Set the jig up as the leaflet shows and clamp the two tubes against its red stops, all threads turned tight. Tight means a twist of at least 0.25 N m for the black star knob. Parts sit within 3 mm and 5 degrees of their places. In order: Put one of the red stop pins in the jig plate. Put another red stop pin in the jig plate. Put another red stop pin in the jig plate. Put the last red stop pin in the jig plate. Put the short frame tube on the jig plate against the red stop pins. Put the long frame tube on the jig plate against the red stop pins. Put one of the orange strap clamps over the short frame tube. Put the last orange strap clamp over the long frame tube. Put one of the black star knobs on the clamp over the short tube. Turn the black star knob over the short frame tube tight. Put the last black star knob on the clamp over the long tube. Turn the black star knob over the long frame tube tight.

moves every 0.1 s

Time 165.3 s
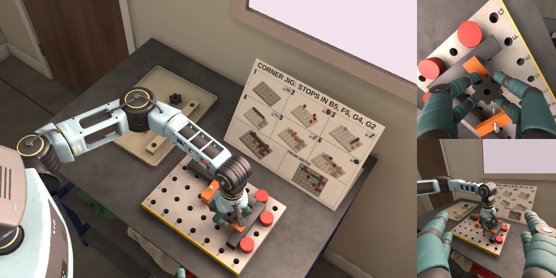C554 R506722317516515598599502483112t519434631i519566631m481566631r481434631e451770240 L519780384500600500404500473020t521518629i519481631m481483630r481520631e458723431

Lt500501500i500499500m500499500r500501500
L498497499t499503500i500497500m500497500r500503500
Lt499505500i500496500m500496500r500505500
L499495499t499511501i500491500m500490500r500509500
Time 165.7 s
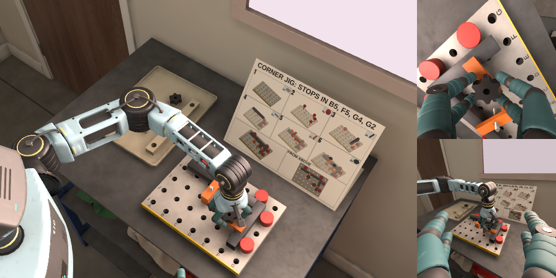C554 R506722317516515598599502483112t519434631i519566631m481566631r481434631e451770240 L519779383500600500403500475028t521521630i519477631m481478631r481523631e458723431

L499492500t499512501m500489500
L499485501500500500500t498506501i500495500m500492500r500504500
L498479504500497500500m500498500
L493478517500487500500t499499500
